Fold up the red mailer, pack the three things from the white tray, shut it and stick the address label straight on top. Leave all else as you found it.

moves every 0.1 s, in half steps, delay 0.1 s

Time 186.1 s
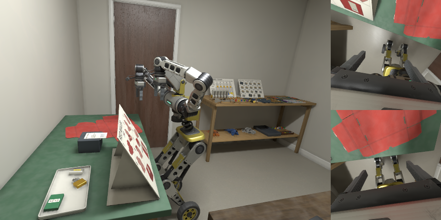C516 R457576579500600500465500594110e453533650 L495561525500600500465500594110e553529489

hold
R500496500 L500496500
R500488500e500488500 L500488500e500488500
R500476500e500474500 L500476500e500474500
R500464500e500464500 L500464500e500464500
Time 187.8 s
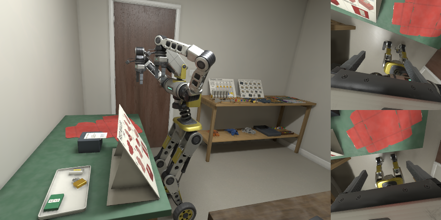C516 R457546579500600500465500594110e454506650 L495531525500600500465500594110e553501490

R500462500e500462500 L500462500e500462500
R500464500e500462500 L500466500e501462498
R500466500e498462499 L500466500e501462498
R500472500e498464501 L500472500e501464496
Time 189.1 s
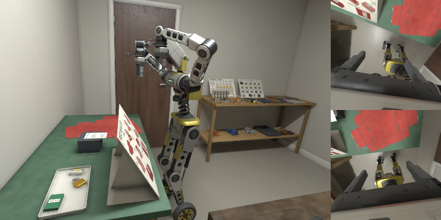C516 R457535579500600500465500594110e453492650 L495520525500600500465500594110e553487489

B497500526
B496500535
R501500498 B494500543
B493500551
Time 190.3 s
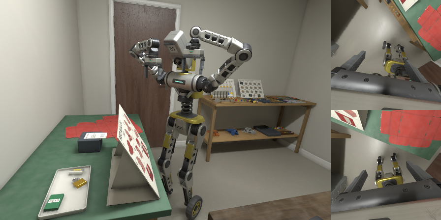C516 R484535545500600500423500564110e446492608 L544520517500600500424500564110e610487513

B490499576
B491499573
B492500569
B492500564
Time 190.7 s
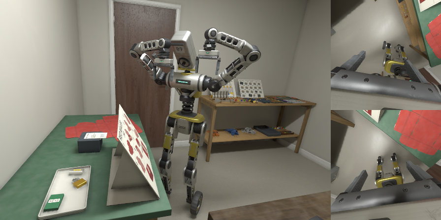C516 R502535535500600500411500545110e450492587 L566520522500600500411500545110e631487533

B493500558
B494500551
B495500542
B495499534
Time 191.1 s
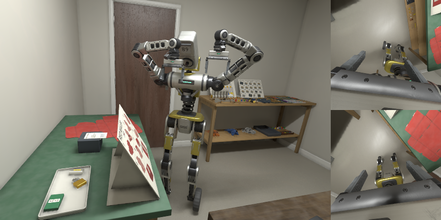C516 R516535531500600500404500529110e456492572 L582520529500600500404500529110e644487552

R498500501 B497499525
B498500515
R497500499 L497500497 B500501507
B503500508
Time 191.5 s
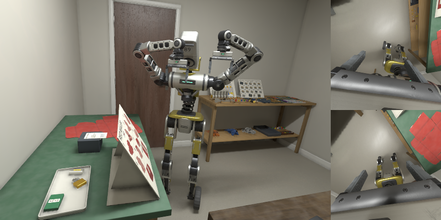C516 R521535530500600500403500522110e459492566 L587520532500600500403500522110e649487562

B509500519
L500500500 B516500534
B522501547
B527502557
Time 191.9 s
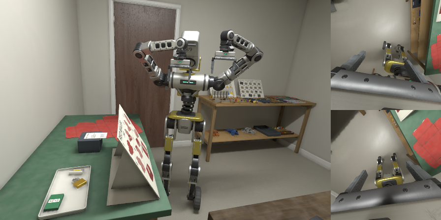C516 R526535523500600500401500515110e461492557 L591520530500600500401500515110e650487564

R502500500 L502500500 B531502564
B533502569
B533502572
R502500500 B533502571
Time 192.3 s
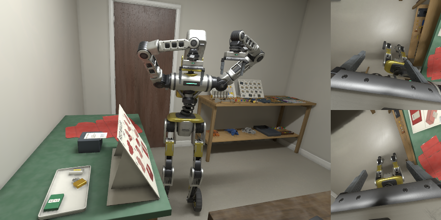C516 R542535506500600500400500495110e471492528 L605520526500600500400500495110e656487571

B531502567
B528502561
B524501552
B519501541
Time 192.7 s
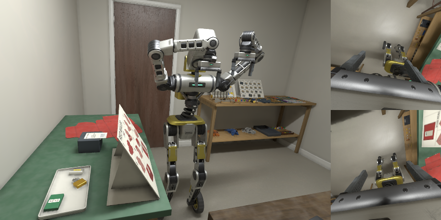C516 R562535493500600500403500475110e489492499 L619520525500600500403500475110e660487579

B513501528
R498500501 B507500514
R496500501 L498500500 B502500502
B500500493
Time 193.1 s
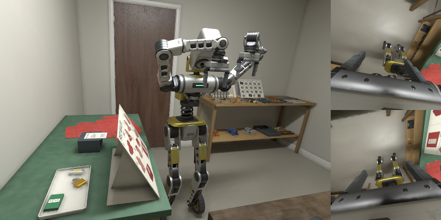C516 R570535489500600500405500468110e498492487 L625520526500600500405500468110e661487583

B501500487
B503500482
B504500477
B505499472
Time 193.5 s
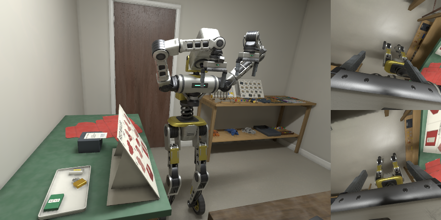C516 R566535488500600500404500472110e495492489 L622520522500600500404500472110e662487579

B505499466
B506500461
B507500455
R500500500 L500500500 B508500451
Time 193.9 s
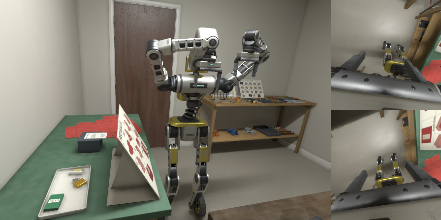C516 R556535485500600500401500483110e487492493 L617520512500600500401500483110e662487565

B508500446
B509500442
B509499438
B510499434
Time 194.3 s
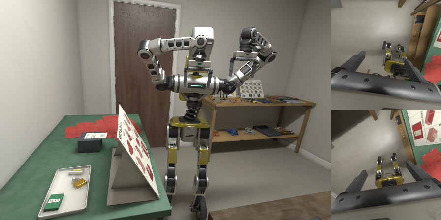C516 R542535482500600500400500500110e476492502 L606520498500600500400500500110e660487544

B511499430
B511499427
L500500498 B511499425
B512499423
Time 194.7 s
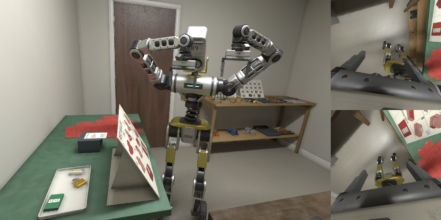C516 R523535481500600500402500522110e463492515 L589520484500600500402500522110e653487517

B512499420
B512499418
R498500501 B512499418
B512499417
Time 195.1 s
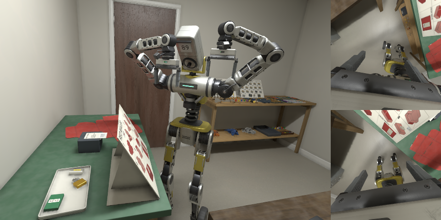C516 R502535486500600500411500546110e453492534 L567520472500600500411500546110e637487489

B513499416
B513500416
B512500417
B512499418
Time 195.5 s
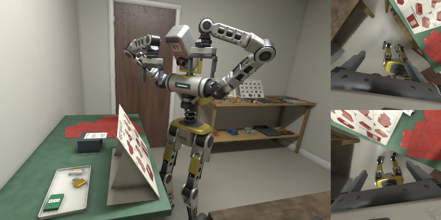C516 R483535497500600500426500567110e447492556 L542520466500600500426500567110e613487465

B512499419
L499500502 B512499421
B512499423
B512499425
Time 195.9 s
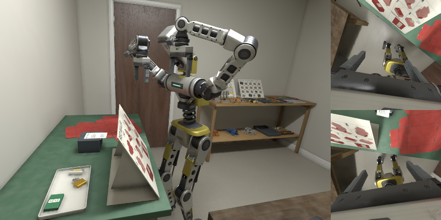C516 R467535511500600500445500583110e447492577 L517520467500600500445500583110e586487448

B511499428
B510499431
B510500435
B509500438
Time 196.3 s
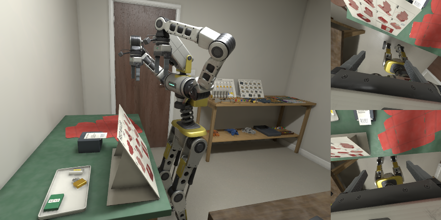C516 R457535527500600500464500593110e452492596 L495520473500600500464500593110e558487439

B509499442
B508499447
R500500500 B507500452
B506500456
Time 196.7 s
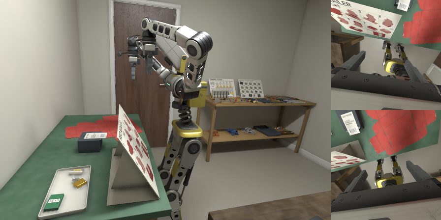C516 R451535541500600500481500598110e459492610 L480520481500600500481500598110e534487437

L502500498 B506500461
B505500467
B504500472
B504500477
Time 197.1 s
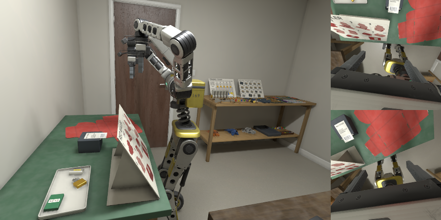C516 R449535550500600500493500600110e465492619 L470520488500600500493500600110e518487437

L502500498 B503500483
R500500498 B502500489
hold
hold
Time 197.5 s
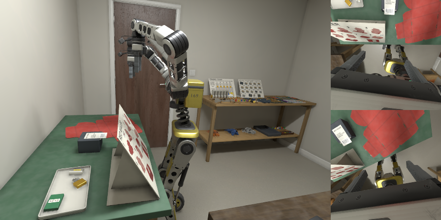C516 R448535554500600500497500600110e468492622 L467520491500600500497500600110e511487438

hold
E512500
E537500
E565500
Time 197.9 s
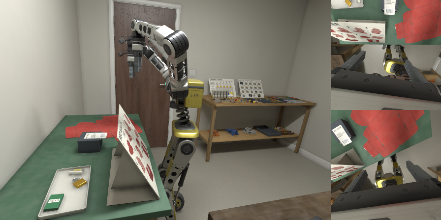C516 R448535554500600500497500600110e468492622 L467520490500600500497500600110e511487438

E581500
E576500
E551500
hold
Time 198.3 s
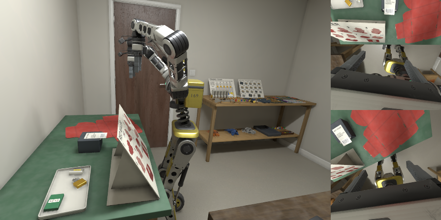C516 R448535554500600500497500600110e468492622 L467520490500600500497500600110e511487438

hold
hold
hold
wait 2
L490514469497476490495
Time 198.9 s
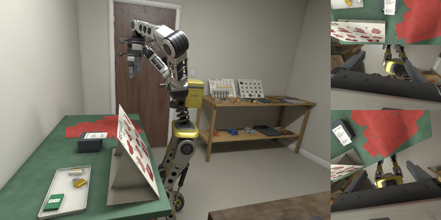C516 R448535554500600500497500600110e468492622 L467520490500600500497500600110e511487438

L482526435496450482490
L476532422495442479500
L478532423495442479495
L479530426495442479500
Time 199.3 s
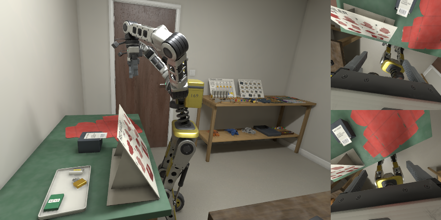C516 R448535554500600500497500600110e468492622 L464524479511599499468504595100e510490435

L479530426494442481495
L477530425493442480500e495506496
L477530425493444478495e495492509
L478530428495444479500e488494508
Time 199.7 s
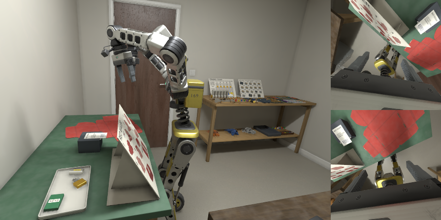C516 R448535554500600500497500600110e468492622 L459531462527596505431516571090e509493432

L478530428494442481495
R500500500 L477530425493442480500
L477532425493444480495
L479532426494444481500
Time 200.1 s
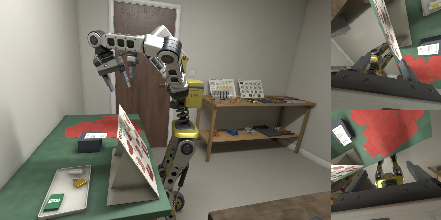C516 R448535554500600500497500600110e468492622 L454538446538591516411531534080e505494433

L480532428494444481492e457514505
L486544435494446481500e460516504
L494556448494450483493
L511566481497470490500
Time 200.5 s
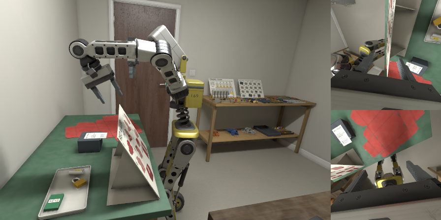C516 R448535554500600500497500600110e468492622 L450546430542586530411546493067e496498433

L524564509499490497500
L520538516
L505512508500500500500
hold
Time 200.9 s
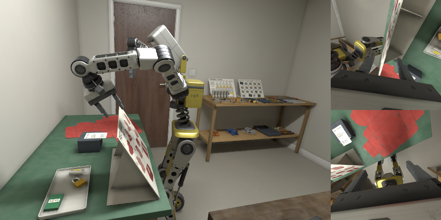C516 R448535554500600500497500600110e468492622 L453558429542584534416550480060e499502429

hold
L512522509
L523548517
L528556521
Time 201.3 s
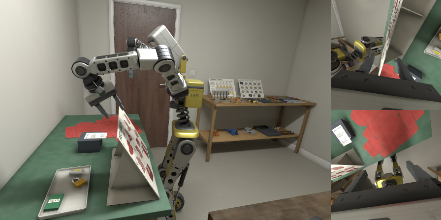C516 R448535554500600500497500600110e468492622 L454561430542584535416550480060e500502429

L525552520500500500476
L515532512
hold
hold
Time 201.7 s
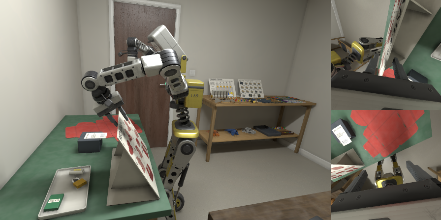C516 R448535554500600500497500600110e468492622 L459571434542584534416550480036e505505425

L500500500500500500476
hold
hold
hold
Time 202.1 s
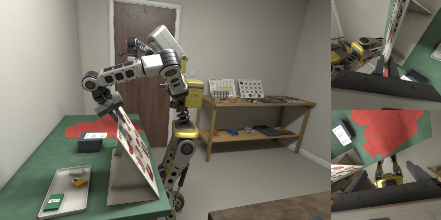C516 R448535554500600500497500600110e468492622 L459571434542584534416550480012e505505425

L500500500500500500488
hold
L501498498500498500500
L509490488500490500500
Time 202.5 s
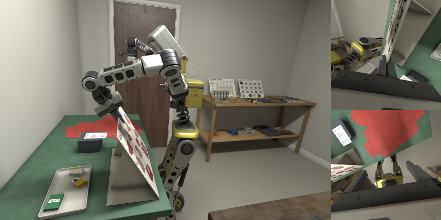C516 R448535554500600500497500600110e468492622 L459571434542584535416550480003e505505425

L519480477500480500500
L532482465500468500500e549502489
L542492456500460500500
L545498453501458498500
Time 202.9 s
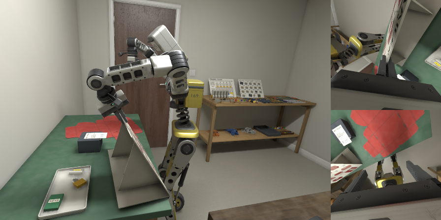C516 R448535554500600500497500600110e468492622 L464568428533584542421549464003e512506423

L547498454501460498500
L548498456499460497500
L548498456499458497500
L549496454501458498500
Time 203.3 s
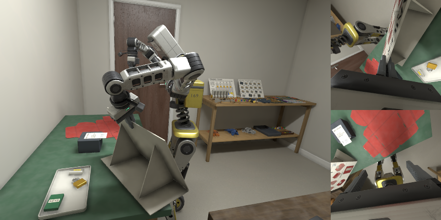C516 R448535554500600500497500600110e467492622 L475568418518584551437549441003e526507422

L549498454501458498500e535480515
L547498454499458497500
L545498453499458497500
L545498453499456497500
